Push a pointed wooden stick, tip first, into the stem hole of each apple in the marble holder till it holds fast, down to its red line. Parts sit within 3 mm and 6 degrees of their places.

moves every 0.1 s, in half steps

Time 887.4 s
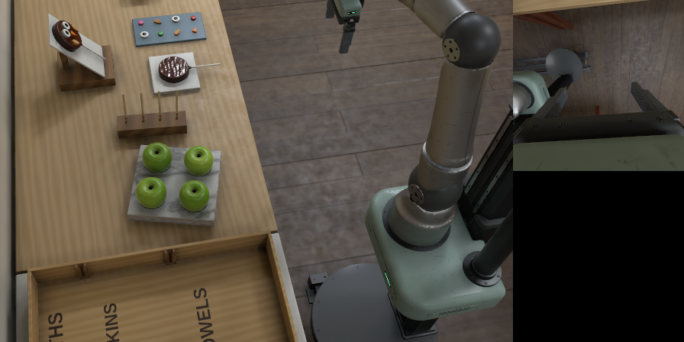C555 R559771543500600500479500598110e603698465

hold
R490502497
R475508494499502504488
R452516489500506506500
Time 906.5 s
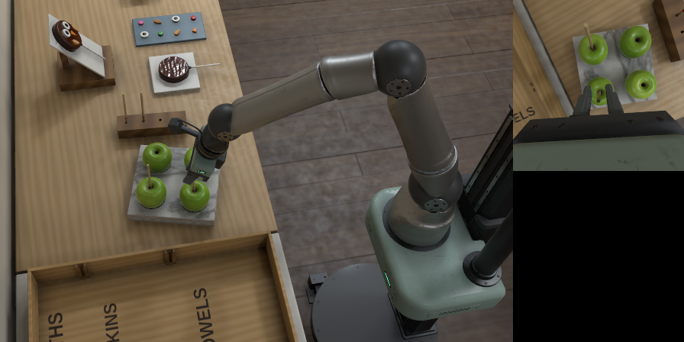C555 R474811463464593505513500599023e570706455

R499422503
R487432519
R473454543
R456478568500500500500
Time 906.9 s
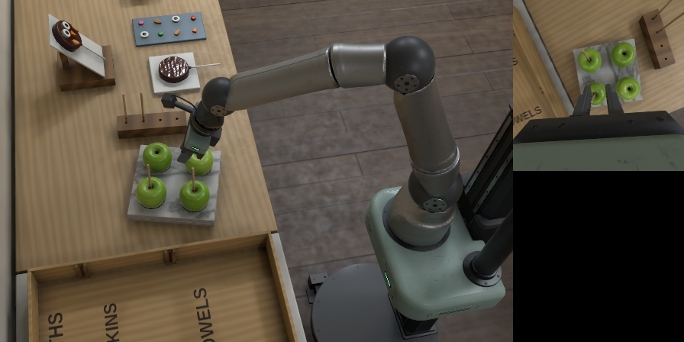C555 R470796470464593505513500599023e574704456

R446492584501500502500
R443502593
R441504594501500502500
R441502594
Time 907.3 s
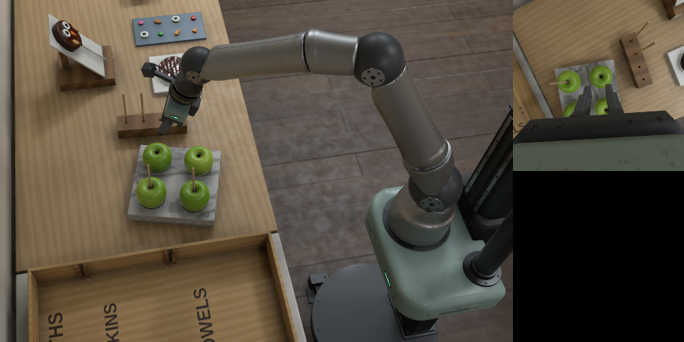C555 R457796490464593505513500599023e563711464

R443502593501500504500
R443504593
R443504593
R444510589501502502500
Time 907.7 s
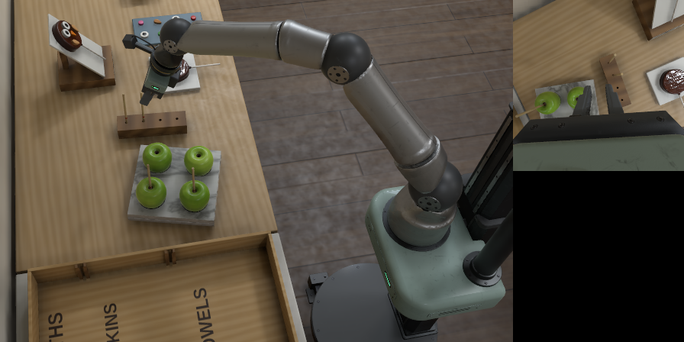C555 R444797511462593505513500599023e551722475

R448518581
R464526557
R481528530
R493516511501500502500
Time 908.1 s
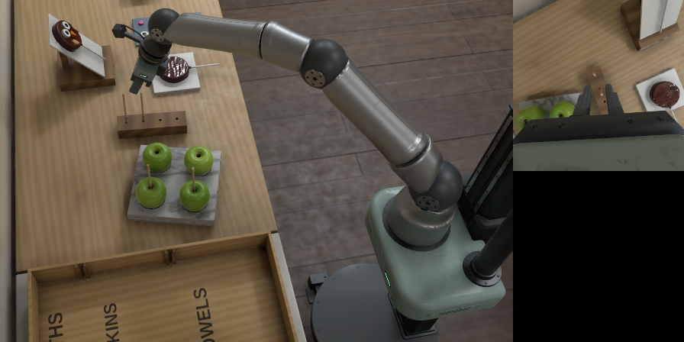C555 R438802521462592506514500599023e542734483

hold
hold
hold
R501518497
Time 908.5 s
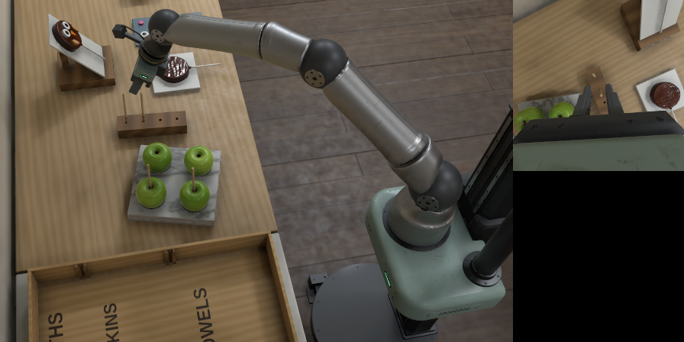C555 R437803522462592506514500599023e542734483

R501540497
R501562497
R500572500
R500562500
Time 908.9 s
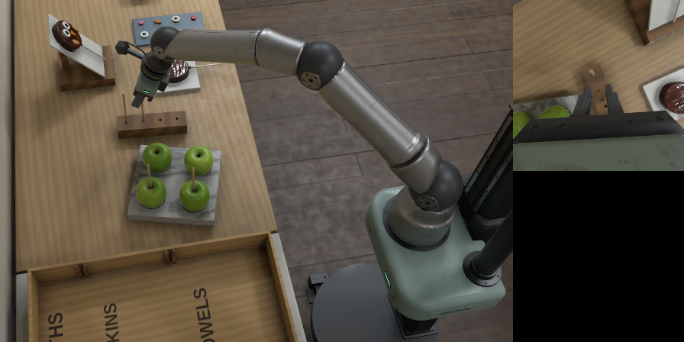C555 R438816521462592506514500599023e541737484

R500544500
R500522500
hold
hold
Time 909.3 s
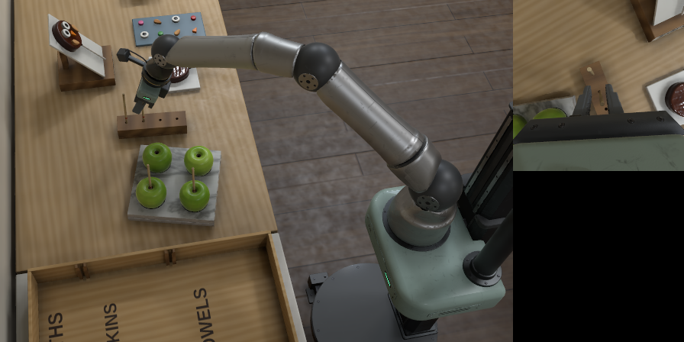C555 R438821521462592506514500599023e540739484

R500500500500500500476
hold
hold
hold
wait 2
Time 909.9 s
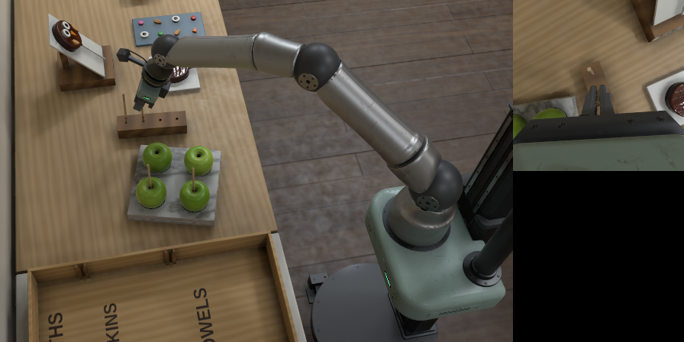C555 R438821521462592506514500599004e540739484

R500482500
R500462500
R502440499
R502426495
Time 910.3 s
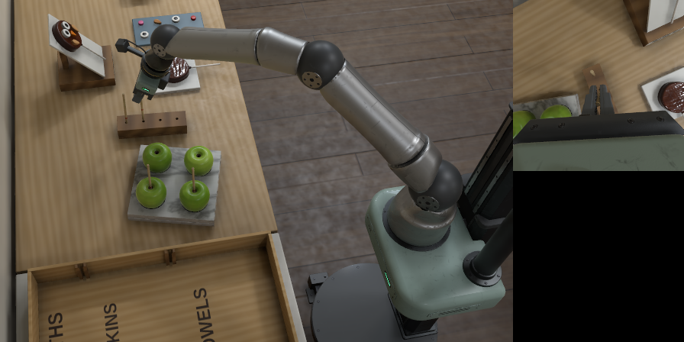C555 R438813521462592506514500599004e541736483

R509422478
R517430456e527456480
R525454430499500498500e533448467
R533482412
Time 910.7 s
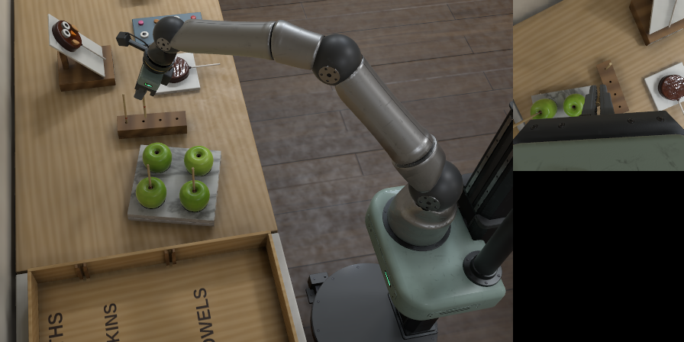C555 R441798512462592506514500599004e547727478

R535498405499500496500
R533502412
R525504432
R518504454
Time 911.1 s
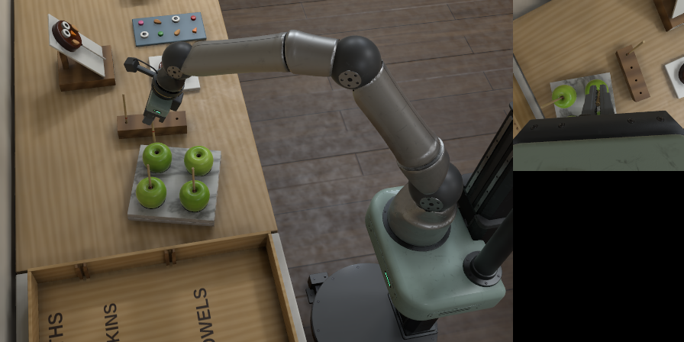C555 R448798493463593505514500599004e554717468

R507502478
hold
R500500500
hold
R500502500
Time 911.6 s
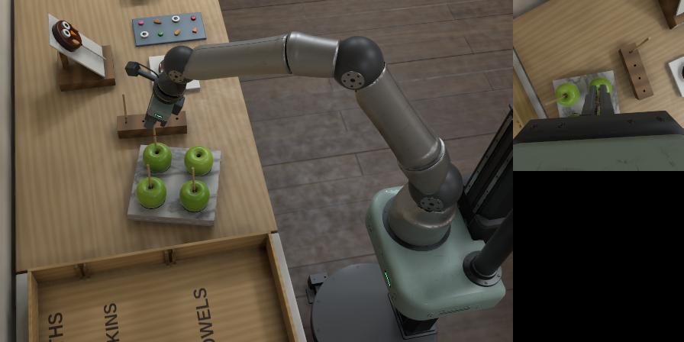C555 R449799490463593505514500599004e555716467

R500514500499500498500
R499530498
R499540498499500498500
R500544500
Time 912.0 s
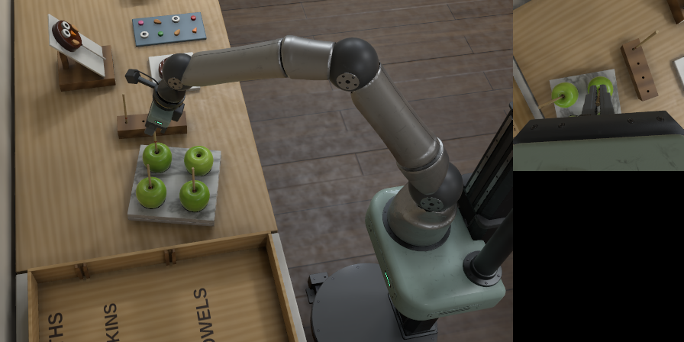C555 R449806490465593505514500599004e553718467

R501542502
R500538500
R502536499
R500538500
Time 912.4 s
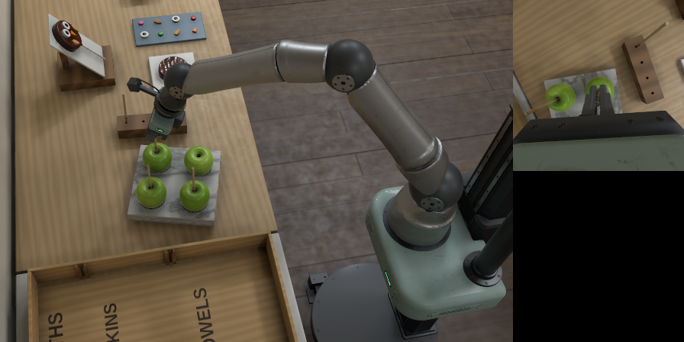C555 R449812490464593505514500599004e551720468

R500542500
R500540500
R502530499
hold
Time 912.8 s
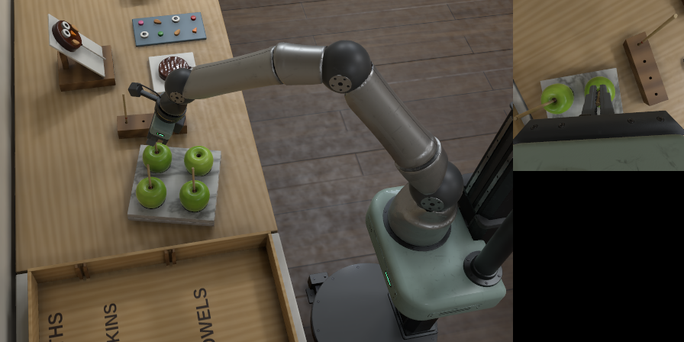C555 R449815490463593505514500599004e549721468

hold
R500514500
R500504500499500498500
R500496500500500500500
R500488500
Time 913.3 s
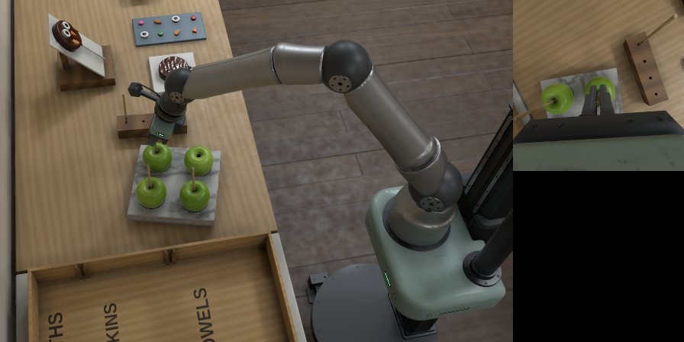C555 R449815490464593505514500599004e550721468

R500486500
R500492500501500502500
hold
hold
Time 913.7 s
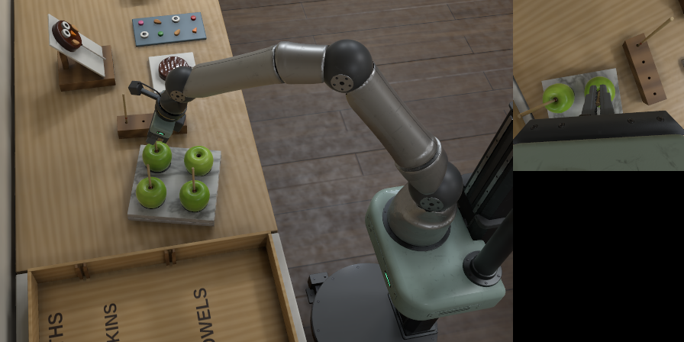C555 R449814490463593505514500599004e551720468

R500504500
R500510500
R500508500
R500502500500500500519
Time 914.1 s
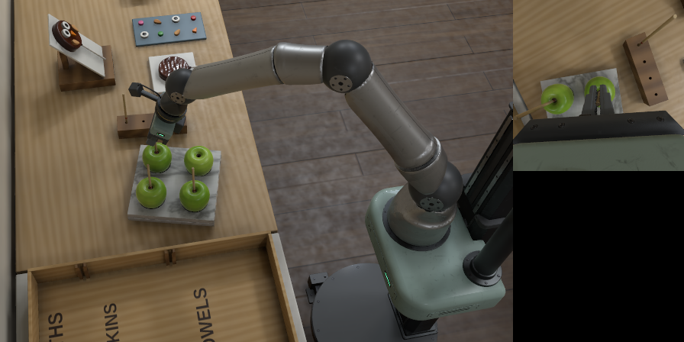C555 R449815490463593505514500599004e550721468

hold
hold
hold
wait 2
R500484500
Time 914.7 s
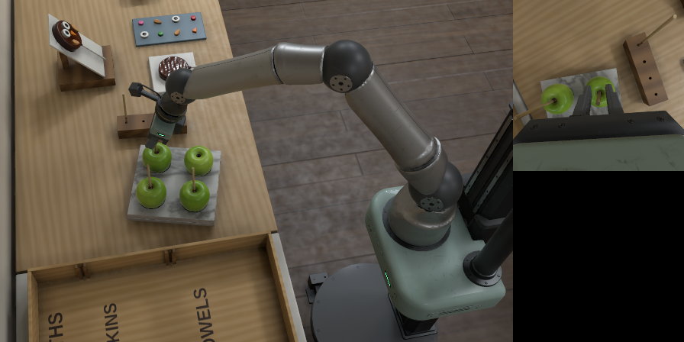C555 R449815490463593505514500599023e550721468

R500464500
R500442500
R498430501
R491434511
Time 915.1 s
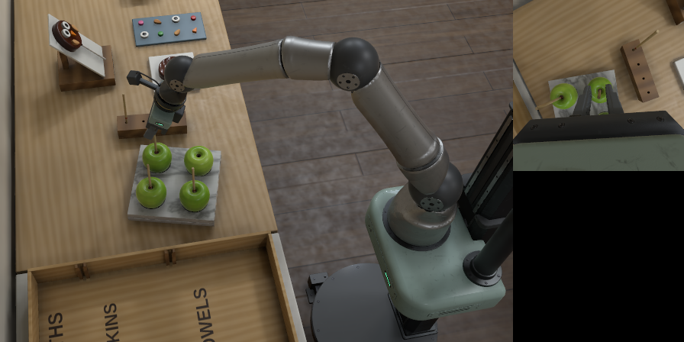C555 R449803490463593505514500599023e553717467

R481448525
R464472548
R447490569501500502500
R441502580
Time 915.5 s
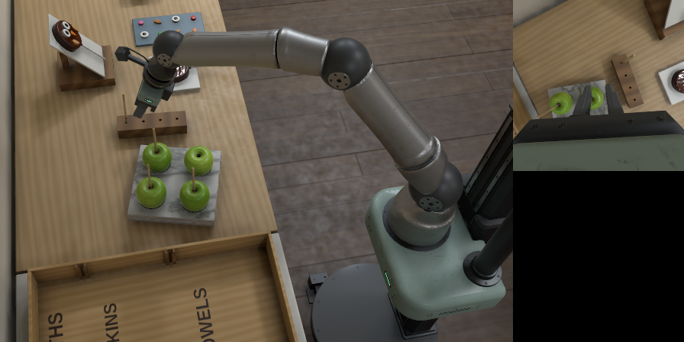C555 R441796500463593505514500599023e548723472

R441506580
R441514575501500502500
R447522567
R464526544
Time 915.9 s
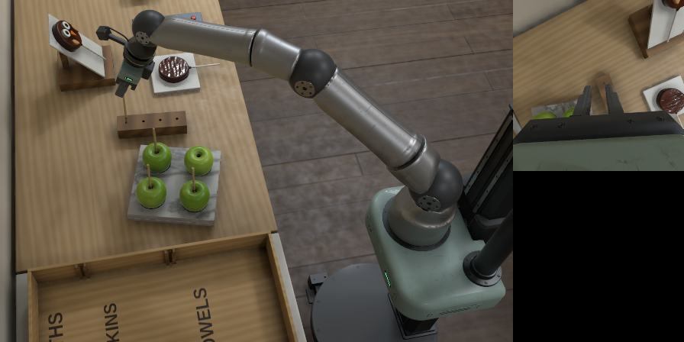C555 R430798515462593505514500599023e536742482

R482526523
R492514509
hold
R500500500501500502500
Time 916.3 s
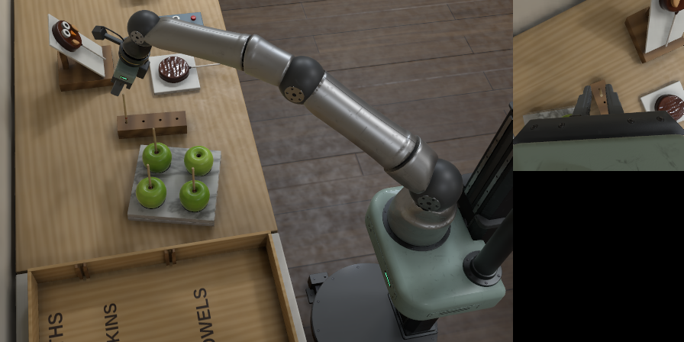C555 R427802520462592505514500599023e533748483

hold
hold
R499518498
R501540497
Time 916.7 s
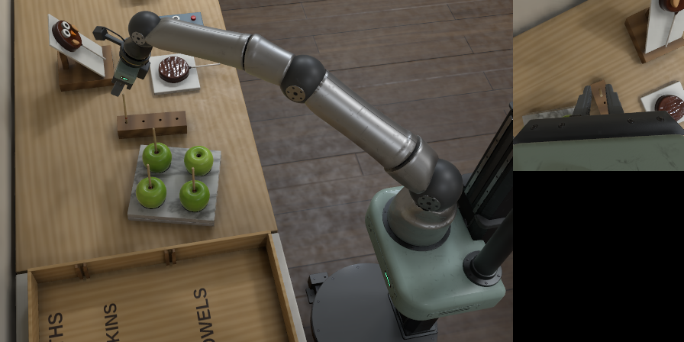C555 R427804520461592506514500599023e534747483

R501560497
R500572500
R500564500
R500544500
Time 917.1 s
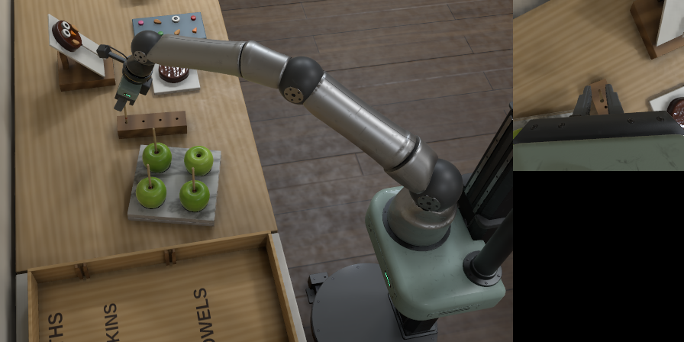C555 R427818520462592505514500599023e533749484

R500520500
hold
hold
R500500500500500500476
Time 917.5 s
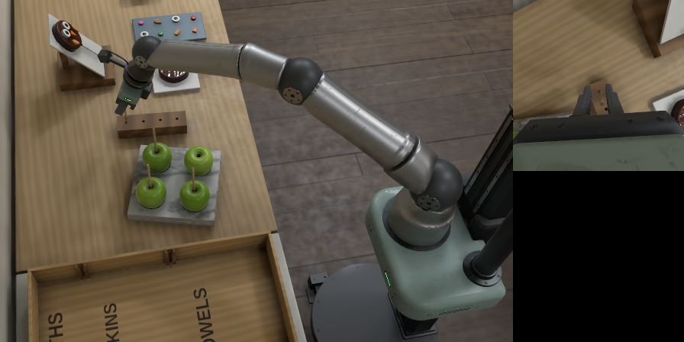C555 R427821520461592506513500599023e532750484

R500500500
hold
hold
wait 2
R500482500
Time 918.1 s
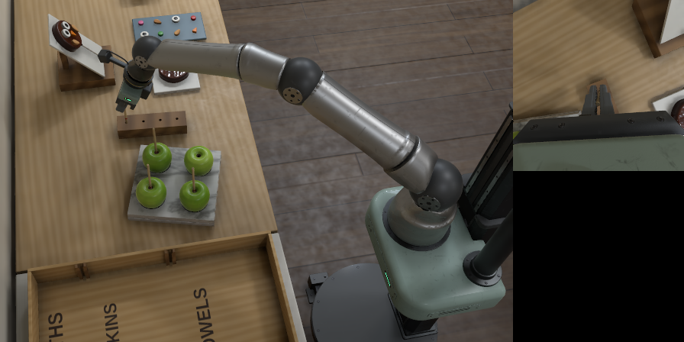C555 R427821520461592506513500599004e532750484

R500462500
R502438499
R505424496
R521422487
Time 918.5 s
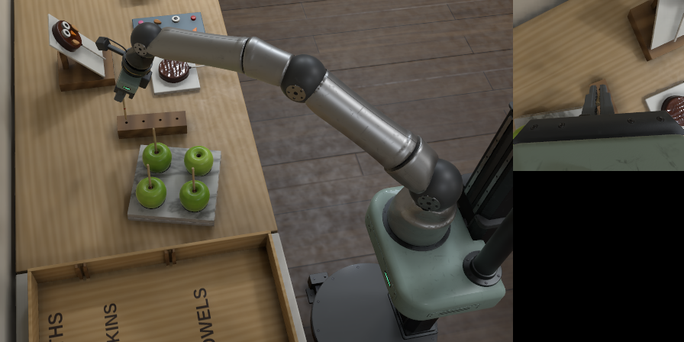C555 R427808519461592506514500599004e534746483

R538430476
R563452462
R582478449499500498500
R590494442499500496500
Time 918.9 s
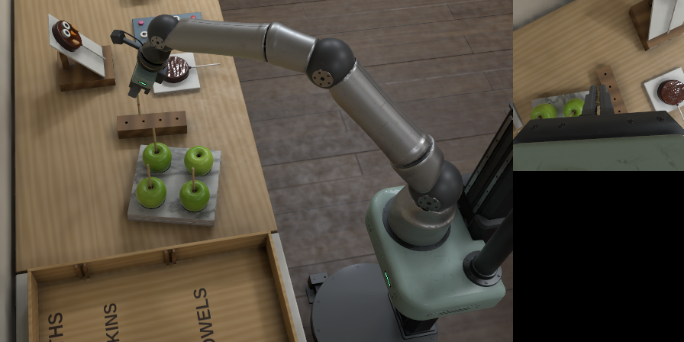C555 R440797511461592506514500599004e547727477

R592502441
R593506443
R591504444499500496500
R586504443
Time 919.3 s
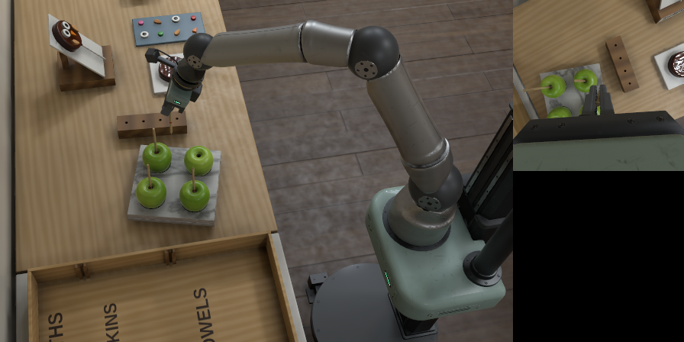C555 R461798498462592505514500599004e563711469

R579504448
R563502462
R542502475
R519502487
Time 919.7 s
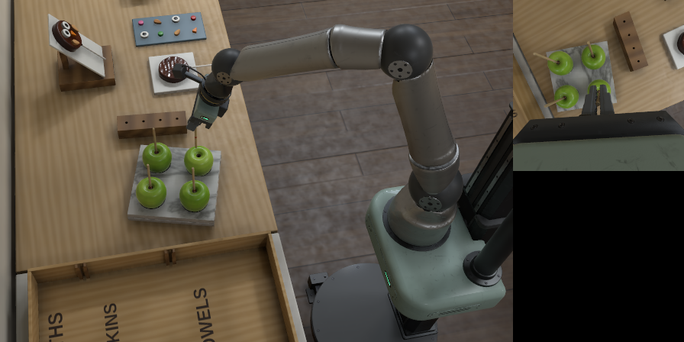C555 R475798489463593505514500599004e575704463

hold
hold
R500500500
hold
R500508500
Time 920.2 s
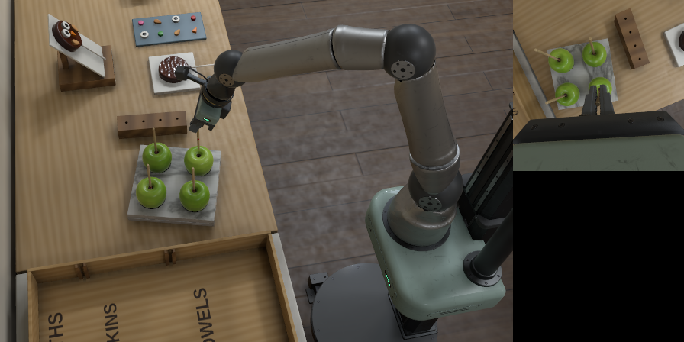C555 R475799489463593505514500599004e575704463

R498522501499500498500
R498534501
R500544500
R502544499
